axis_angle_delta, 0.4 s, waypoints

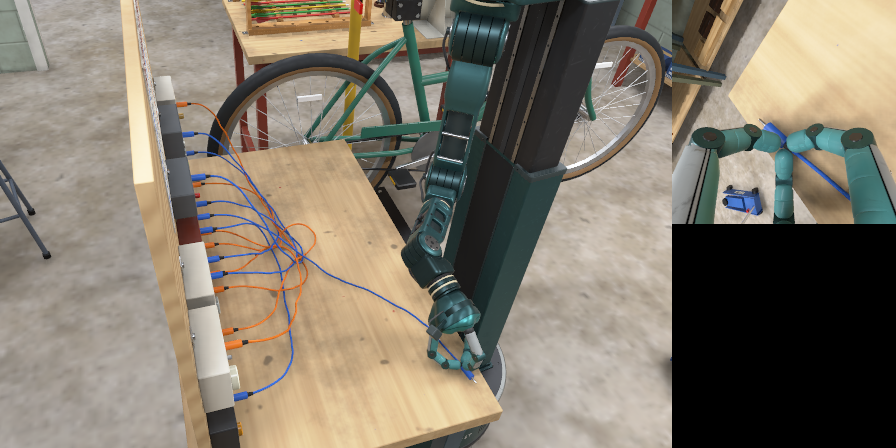R 265 396 7, -4 54 -84, 7 -84 -54, 9, tips 0 -13 137, 11 6 137, -11 6 137. Base. Camera 796 858 938, -33 -67 -66, -91 41 5

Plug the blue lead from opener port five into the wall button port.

position: 0.0 0.0 -0.3; rotation: 0.08 0.05 1.00 0.7; gripper: 0.0; thumb: 0.0 0.3 -0.2; index: -0.6 -0.4 -0.4; middle: 0.6 -0.3 -0.4
base: 0.0 0.0 0.0
